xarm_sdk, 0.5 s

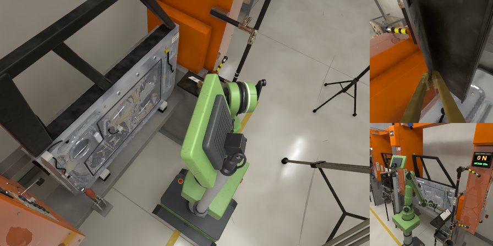R 405 -445 130, 53 -68 -50, -1 59 -81, 0. Camera 25 575 1417, 20 -47 -86, -84 -53 10
arm.set_servo_cartesian([404.9, -444.6, 130.0, -121.8, 17.8, -153.1])
arm.set_gripper_position(0)

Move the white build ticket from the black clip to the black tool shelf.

arm.set_servo_cartesian([404.2, -443.9, 122.2, -122.5, 18.2, -152.8])
